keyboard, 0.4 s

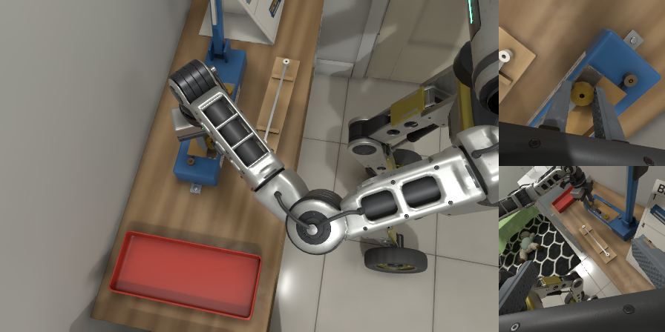R 139 441 786, -42 52 -75, -77 23 59, 110. L -125 770 377, 0 100 0, -97 0 -24, 25. Base. Camera 847, -6 92 38, 100 6 0

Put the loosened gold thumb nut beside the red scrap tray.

L> a1 r13 s1 x4
